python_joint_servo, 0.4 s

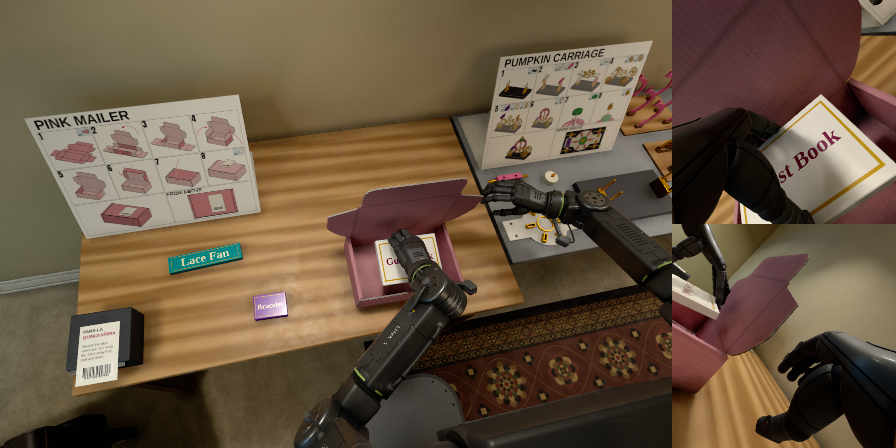R joints 22 41 -35 61 141 -57 -108, 529 -218 108, 31 58 -76, 36 67 65, 48, tips 13 9 105, 18 70 105, 3 70 105, -11 70 102, -23 71 92. L joints 8 10 -50 108 -25 -76 51, 438 16 104, 18 0 -98, -98 2 -18, 81, tips 12 16 101, 18 -93 103, 4 -92 104, -10 -92 101, -24 -85 88. Torso joints 809. Base. Camera 176 286 925, 41 -14 -90, -20 -98 6
right.servo_j([0.392, 0.717, -0.609, 1.062, 2.460, -0.988, -1.883])
right.gripper.move(0.048)
right.move_thumb(0.013, 0.009, 0.105)
right.move_index(0.018, 0.070, 0.105)
right.move_middle(0.003, 0.070, 0.105)
right.move_ring(-0.011, 0.070, 0.102)
right.move_little(-0.023, 0.071, 0.092)
left.servo_j([0.142, 0.168, -0.878, 1.885, -0.432, -1.325, 0.890])
left.gripper.move(0.081)
left.move_thumb(0.012, 0.016, 0.101)
left.move_index(0.018, -0.093, 0.103)
left.move_middle(0.004, -0.092, 0.104)
left.move_ring(-0.010, -0.092, 0.101)
left.move_little(-0.024, -0.085, 0.088)
torso.move(0.809)
base.move(0.000, 0.000, 0.000)

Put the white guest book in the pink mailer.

right.servo_j([0.392, 0.718, -0.609, 1.063, 2.460, -0.987, -1.882])
right.move_middle(0.003, 0.070, 0.106)
left.servo_j([0.141, 0.165, -0.880, 1.882, -0.436, -1.324, 0.893])
left.move_thumb(0.011, -0.007, 0.105)
left.move_index(0.018, -0.074, 0.108)
left.move_middle(0.005, -0.081, 0.106)
left.move_ring(-0.010, -0.086, 0.103)
